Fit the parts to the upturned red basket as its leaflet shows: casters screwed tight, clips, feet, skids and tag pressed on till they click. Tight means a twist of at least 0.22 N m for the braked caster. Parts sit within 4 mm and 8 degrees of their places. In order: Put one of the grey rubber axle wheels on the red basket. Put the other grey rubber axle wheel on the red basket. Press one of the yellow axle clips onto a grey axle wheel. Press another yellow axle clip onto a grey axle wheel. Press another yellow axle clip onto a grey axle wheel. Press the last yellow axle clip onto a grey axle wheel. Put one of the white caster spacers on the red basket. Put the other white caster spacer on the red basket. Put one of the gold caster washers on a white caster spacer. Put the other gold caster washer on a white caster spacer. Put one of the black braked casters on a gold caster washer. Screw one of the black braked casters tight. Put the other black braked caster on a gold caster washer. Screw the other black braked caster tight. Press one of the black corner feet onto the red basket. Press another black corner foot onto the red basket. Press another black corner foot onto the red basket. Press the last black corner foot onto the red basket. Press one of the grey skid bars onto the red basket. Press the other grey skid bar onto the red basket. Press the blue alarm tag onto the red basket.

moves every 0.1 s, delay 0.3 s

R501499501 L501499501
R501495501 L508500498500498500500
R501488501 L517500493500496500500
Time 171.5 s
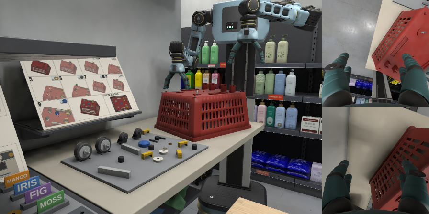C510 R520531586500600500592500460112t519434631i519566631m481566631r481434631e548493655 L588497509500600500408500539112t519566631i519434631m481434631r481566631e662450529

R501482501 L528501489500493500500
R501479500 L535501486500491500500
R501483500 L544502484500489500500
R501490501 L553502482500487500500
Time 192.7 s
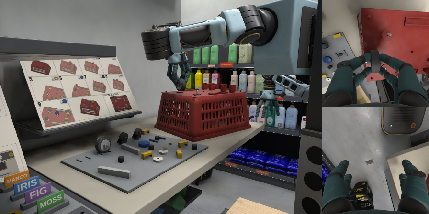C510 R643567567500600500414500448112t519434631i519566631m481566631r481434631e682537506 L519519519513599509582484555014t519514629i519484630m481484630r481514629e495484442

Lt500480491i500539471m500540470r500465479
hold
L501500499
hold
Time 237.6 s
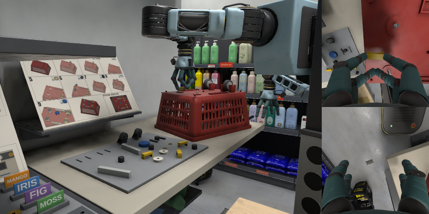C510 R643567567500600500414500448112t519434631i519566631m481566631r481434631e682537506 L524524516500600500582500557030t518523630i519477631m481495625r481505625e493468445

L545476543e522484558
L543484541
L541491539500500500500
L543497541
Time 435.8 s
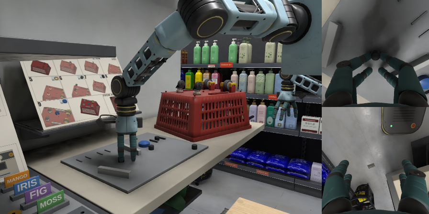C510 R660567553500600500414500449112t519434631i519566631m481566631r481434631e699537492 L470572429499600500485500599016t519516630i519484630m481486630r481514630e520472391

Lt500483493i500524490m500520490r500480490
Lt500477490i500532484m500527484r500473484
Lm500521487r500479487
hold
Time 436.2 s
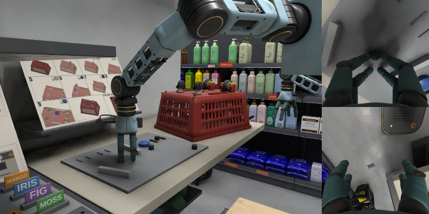C510 R660567553500600500414500449112t519434631i519566631m481566631r481434631e699537492 L470572429499600500485500599015t519515630i519484630m481490630r481510630e520472391

Lt500481491
Lr500481489
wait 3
L502493501
L505487504
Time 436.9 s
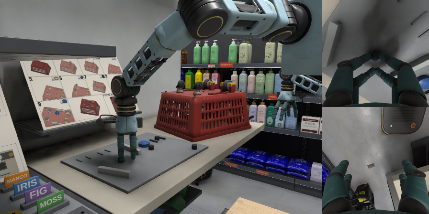C510 R660567553500600500414500449112t519434631i519566631m481566631r481434631e699537492 L470572429499600500485500599013t519514630i519485630m481495627r481505627e520472391

L514479511
L525473520
L538467531
L547463539
L552462543e507497490
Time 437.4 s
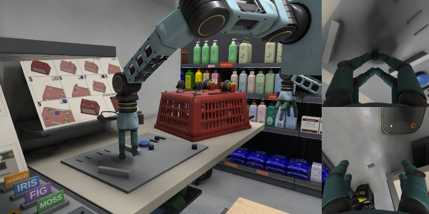C510 R659567553500600500414500449112t519434631i519566631m481566631r481434631e699537492 L471568430499600500485500599013t519514630i519485630m481495627r481505627e521471389

L555462544
L555462545
L556462545499500499500
L555462545
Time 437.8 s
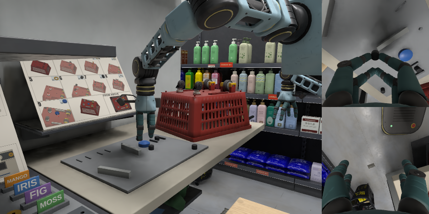C510 R660567553500600500414500449112t519434631i519566631m481566631r481434631e699537492 L486556442498600500485500599013t519514630i519485630m481495627r481505627e525468384

L556463545
L556463545
L556463545
L557464545
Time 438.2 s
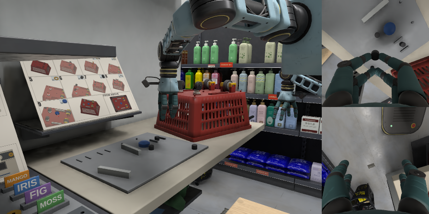C510 R660567553500600500414500449112t519434631i519566631m481566631r481434631e699537492 L504543458498600500485500599013t519514630i519485630m481495627r481505627e523469386

L558466546
L559470546e478505566
L560474547e483501574
L562477546499500499500
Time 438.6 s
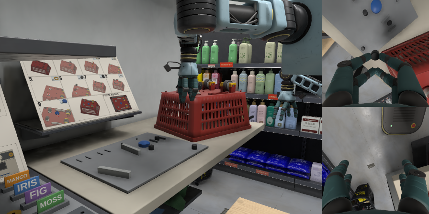C510 R660567553500600500414500449112t519434631i519566631m481566631r481434631e699537492 L524530474498600499485500599013t519514630i519485630m481495627r481505627e516471398

L564478546
L565478545
L565479544
L565480544
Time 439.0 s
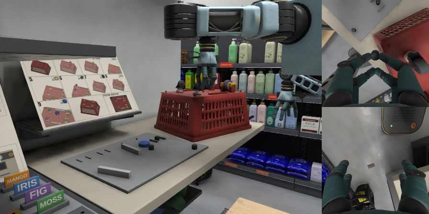C510 R660567553500600500414500449112t519434631i519566631m481566631r481434631e699537492 L544521490498600499485501599013t519514630i519485630m481495627r481505627e510473423

L565482545
L564486547
L563491549
L559501553
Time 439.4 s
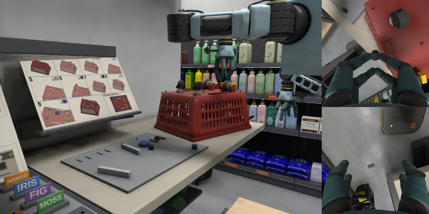C510 R660567553500600500414500449112t519434631i519566631m481566631r481434631e699537492 L566513506498600498485502599013t519514630i519485630m481495627r481505627e515471452

L553511554
L542522550
L531528543
L519527530t500482492i500530483
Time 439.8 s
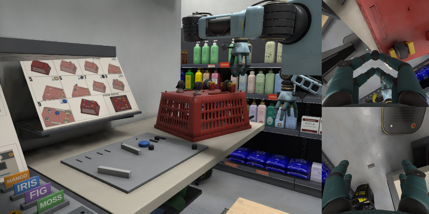C510 R660567553500600500414500449112t519434631i519566631m481566631r481434631e699537492 L588510523498600497485502599013t519514630i519485630m481495627r481505627e531468476

L510521517
L504512507
L501506502
hold
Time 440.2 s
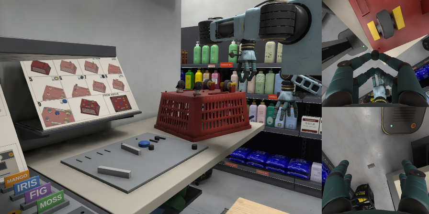C510 R660567553500600500414500449112t519434631i519566631m481566631r481434631e699537492 L600518539499600497485503599013t519514630i519485630m481495627r481505627e546470487

hold
hold
hold
hold
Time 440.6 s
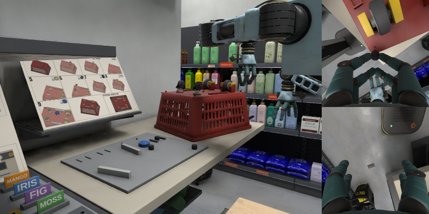C510 R660567553500600500414500449112t519434631i519566631m481566631r481434631e699537492 L601522541499600498485502599013t519514630i519485630m481495627r481505627e547472488

L499499498
L498500497
hold
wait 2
L498503498
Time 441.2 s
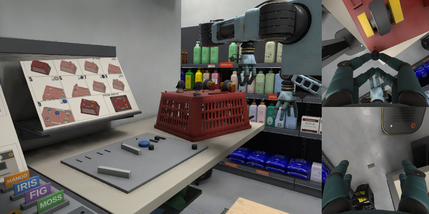C510 R660567553500600500414500449112t519434631i519566631m481566631r481434631e699537492 L601522541499600499485501599013t519514630i519485630m481495627r481505627e547472488

L497507497
L496510497499500499500
L496511497
L497510498
L498509498
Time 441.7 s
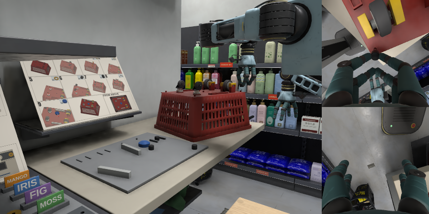C510 R660567553500600500414500449112t519434631i519566631m481566631r481434631e699537492 L601523540499600499485501599013t519514630i519485630m481495627r481505627e546473488

L499509498
L499509499
L500508499
L500507499
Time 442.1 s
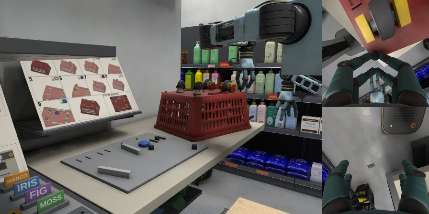C510 R660567553500600500414500449112t519434631i519566631m481566631r481434631e699537492 L600527540500600497485502599013t519514630i519485630m481495627r481505627e546474487

hold
hold
L499500498
L499496498
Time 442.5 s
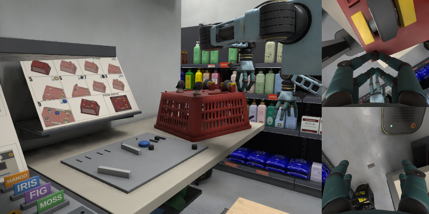C510 R660567553500600500414500449112t519434631i519566631m481566631r481434631e699537492 L600529540500600498485502599013t519514630i519485630m481495627r481505627e546475487

hold
hold
L500497498
hold
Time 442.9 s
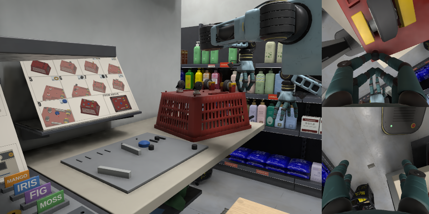C510 R660567553500600500414500449112t519434631i519566631m481566631r481434631e699537492 L600529540499600498485502599012t519514630i519485630m481495627r481505627e546475487

hold
L500499498
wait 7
Lt500487495i500522490m500514493r500487493
Lt500496499i500507498m500504498r500496498
Lt500501500i500499500m500499500r500501500
Lt500503500i500497500m500497500r500503500
Lt500505499i500495499m500493500r500507500
Lt500508500i500492500m500489502r500512502
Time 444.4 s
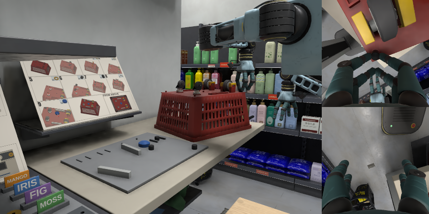C510 R660567553500600500414500449112t519434631i519566631m481566631r481434631e699537492 L600529540500600498485502599014t519515631i519485630m481494627r481506628e545475487

Li500494501m500488503r500512503
Lt500503501i500497501m500490503r500510503
L499499499m500493502r500507502
L499493499
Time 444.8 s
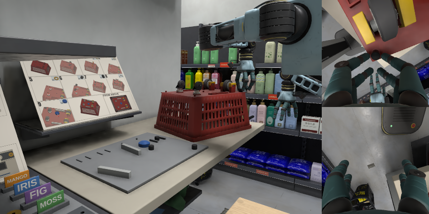C510 R660567553500600500414500449112t519434631i519566631m481566631r481434631e699537492 L600529540500600498485502599026t519521630i519479630m481486628r481514628e545475487

L498484498i500499500m500497500
L494471495500499500500m500498500r500502500
L487463491500498499500t500501500
L476463486500496499500
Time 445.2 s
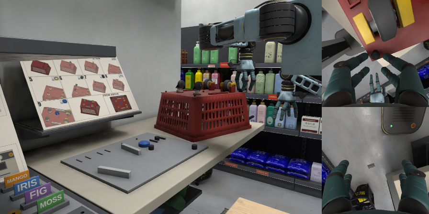C510 R660567553500600500414500449112t519434631i519566631m481566631r481434631e699537492 L600527540500600498485502599030t519523631i519477631m481478631r481522631e545475487

L466468480500495498500
L457475475500493498500
L450481470500492497500
L442485466501490497500
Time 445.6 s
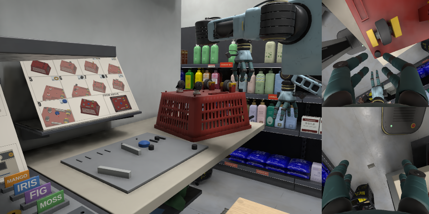C510 R660567553500600500414500449112t519434631i519566631m481566631r481434631e699537492 L594516537501600498482502598031t519524631i519476631m481477631r481523631e541470485

L436488463501489497500
L432491461501487497500
L431493460500486496500
L432495460500486496500
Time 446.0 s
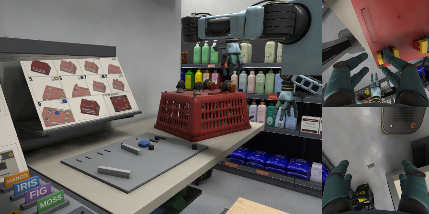C510 R660567553500600500414500449112t519434631i519566631m481566631r481434631e699537492 L577509528505600500472501596032t519524631i519476631m481477631r481523631e527469472

L433498461501486496500
L434505462501486497500
L434513463502486497500
L435523465502485497500
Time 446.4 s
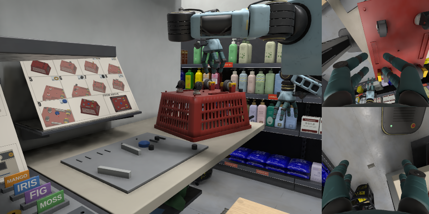C510 R660567553500600500414500449112t519434631i519566631m481566631r481434631e699537492 L553506515510599503457501590032t519524631i519476631m481477631r481523631e514470450

L437533467502485497500
L441542469502486498500
L445548472503486498500
L451554475503487498500
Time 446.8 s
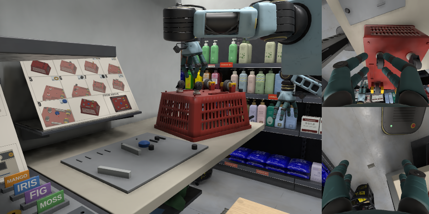C510 R660567553500600500414500449112t519434631i519566631m481566631r481434631e699537492 L529512503514599508442501581032t519524631i519476631m481477631r481523631e510472427

L456558477503487499500
L460563479503488499500
L464564481503489499500
L470560484503491500500
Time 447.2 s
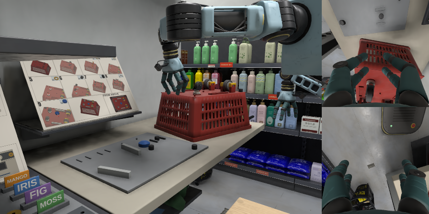C510 R660567553500600500414500449112t519434631i519566631m481566631r481434631e699537492 L510529494516598514429501571032t519524631i519476631m481477631r481523631e512475411

L476552488502493500500
L485539492
L492526495
L498513498
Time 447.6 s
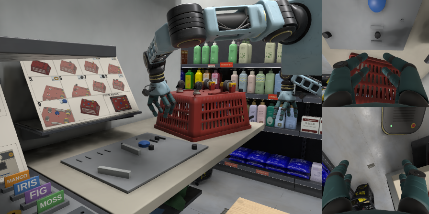C510 R660567553500600500414500449112t519434631i519566631m481566631r481434631e699537492 L498551488516597519421501561032t519524631i519476631m481477631r481523631e513477407

hold
L501501500
hold
hold
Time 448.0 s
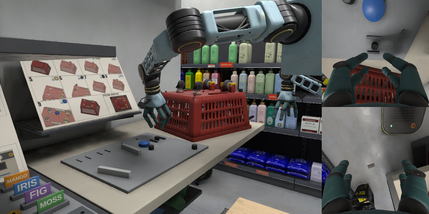C510 R660567553500600500414500449112t519434631i519566631m481566631r481434631e699537492 L494560486515597520420501560032t519524631i519476631m481477631r481523631e513480408

hold
hold
L502498500
L503498501
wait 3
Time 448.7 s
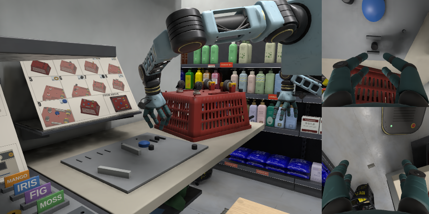C510 R660567553500600500414500449112t519434631i519566631m481566631r481434631e699537492 L494560486515597520420500560032t519524631i519476631m481477631r481523631e513480409

hold
L501503500
L501507500
L501514499
L502518498
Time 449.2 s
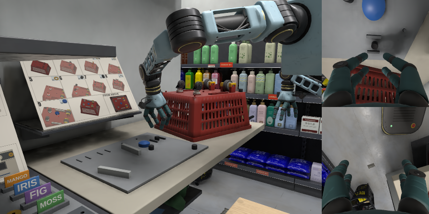C510 R660567553500600500414500449112t519434631i519566631m481566631r481434631e699537492 L495560487515597520420500560032t519524631i519476631m481477631r481523631e513480409

L502519498e499501505
L502517499e499502506
L501513499
L501511499500500501500
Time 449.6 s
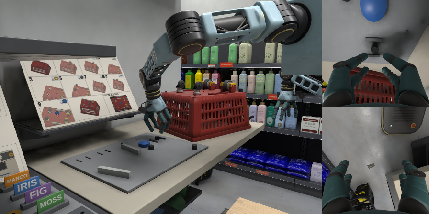C510 R660567553500600500414500449112t519434631i519566631m481566631r481434631e699537492 L495565486515597520420501560032t519524631i519476631m481477631r481523631e513482410

hold
hold
hold
Lt500494500i500506500m500505500r500495500
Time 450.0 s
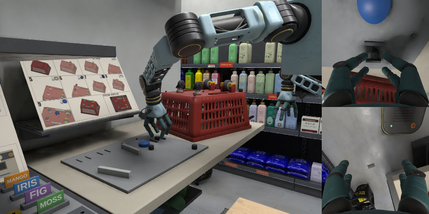C510 R660567553500600500414500449112t519434631i519566631m481566631r481434631e699537492 L495570486515597520420500560032t519524631i519476631m481477631r481523631e513482412

Lt500496500i500503500m500503500r500497500
Lt500491497i500513496m500513496r500487496
Lt500495500i500505500m500504500r500496500
Lm500503501r500497501
Lt500503502i500496502m500501502r500499502
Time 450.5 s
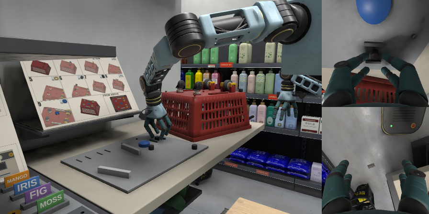C510 R660567553500600500414500449112t519434631i519566631m481566631r481434631e699537492 L495570486515597520420500560025t519520631i519479631m481479631r481521631e513483412

Lm500502501r500497501
Lt500497499i500503499m500503499r500497499
L501500500t500488496i500517494m500514494r500486494
Lt500480491i500528486m500524487r500476487
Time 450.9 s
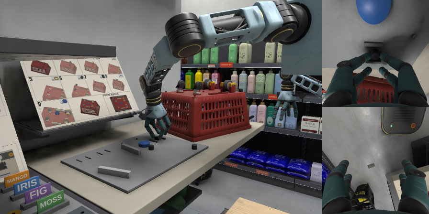C510 R660567553500600500414500449112t519434631i519566631m481566631r481434631e699537492 L495570486515597520420500560018t519517631i519483631m481484631r481516631e513483412

Lt500498499i500503499m500502499r500498499
Lt500491497i500514494m500507497r500493497
L502498500t500484493i500525487m500517491r500483491
L501493500t500481491i500530484m500522487r500478487
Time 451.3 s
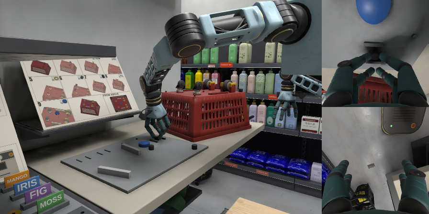C510 R660567553500600500414500449112t519434631i519566631m481566631r481434631e699537492 L495571486515597520420500560013t519514630i519485630m481494627r481506627e513483412

L502485500500501500500t500481491r500478487
L504473501500508500500
L508462501500516500500
L512454502500527500500
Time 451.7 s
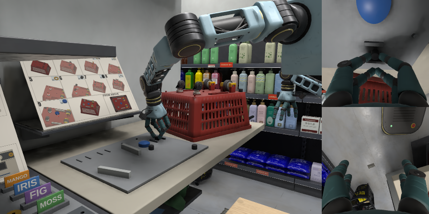C510 R660567553500600500414500449112t519434631i519566631m481566631r481434631e699537492 L495570486515597520420500560013t519514630i519485630m481495627r481505627e513482412

L514451502500535500500
L514451503500540500500
L514454503500542499500
L515457503499543499500
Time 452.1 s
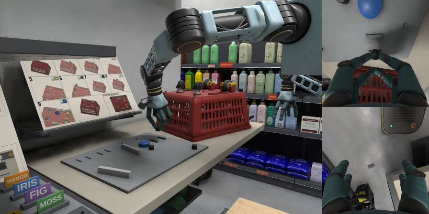C510 R660567553500600500414500449112t519434631i519566631m481566631r481434631e699537492 L497559487517597517430500572012t519514630i519485630m481495627r481505627e513479409

L516459503499543499500
L518461503499543500500
L519462503500543500500
L520462504500543500500
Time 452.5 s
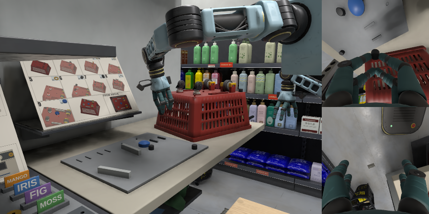C510 R660567553500600500414500449112t519434631i519566631m481566631r481434631e699537492 L502543487523597507472500596012t519514630i519485630m481495627r481505628e512477411

L521463505499543500500e496492521
L524464506499543500500e497493521
L528466506499542500500e497492524
L536472506499542499500
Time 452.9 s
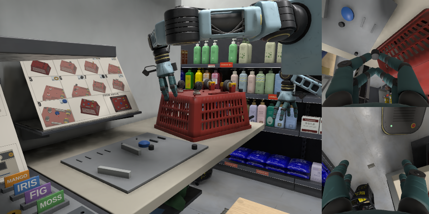C510 R660567553500600500414500449112t519434631i519566631m481566631r481434631e699537492 L508529488523597495524500597012t519514630i519485630m481495627r481505628e511476416

L543481506499541499500
L546493506500537500500
L545504505500530500500
L535510503500519499500
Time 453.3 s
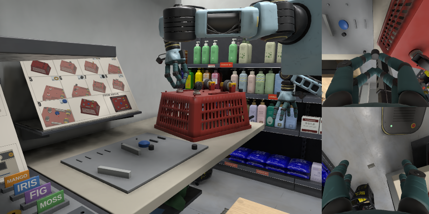C510 R660567553500600500414500449112t519434631i519566631m481566631r481434631e699537492 L517518490517597483569501573012t519514630i519485630m481495627r481505628e510473423

L523511501
L511508500
hold
hold
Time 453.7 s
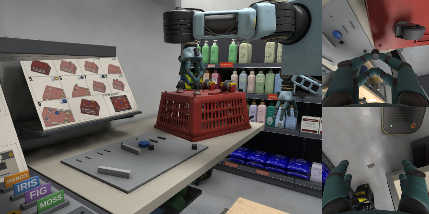C510 R660567553500600500414500449112t519434631i519566631m481566631r481434631e699537492 L532517492509597478591501541012t519514630i519485630m481495627r481505628e510474430

L501499499
hold
hold
hold
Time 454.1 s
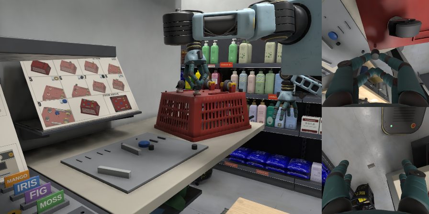C510 R660567553500600500414500449112t519434631i519566631m481566631r481434631e699537492 L534519492510597477592500540012t519514630i519485630m481495627r481505628e510475431

hold
L500500499
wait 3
L501505500500500501500
L500509500
L500513501t500482492i500530483
L500514501500500501500
L501513500
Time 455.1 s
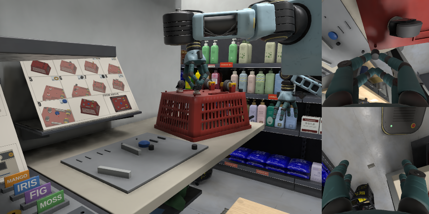C510 R660567553500600500414500449112t519434631i519566631m481566631r481434631e699537492 L534520492509597477592500540012t519514630i519485630m481495627r481505628e510475431

L501511500
L501509499
L501509499
L500508499
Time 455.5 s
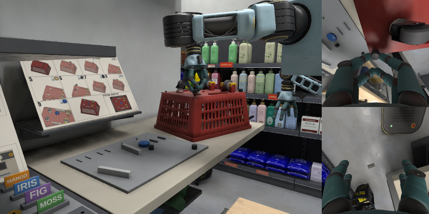C510 R660567553500600500414500449112t519434631i519566631m481566631r481434631e699537492 L534525493508597477592501540012t519514630i519485630m481495627r481505628e510477431

L500508499
hold
L500505500
L500501500
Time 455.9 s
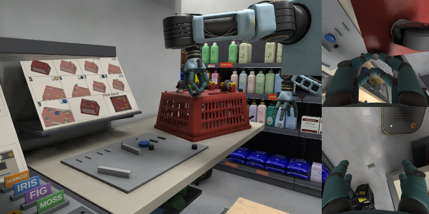C510 R660567553500600500414500449112t519434631i519566631m481566631r481434631e699537492 L534528493508597477592502540012t519514630i519485630m481495627r481505628e510478431

L500497499
L500497499
hold
hold
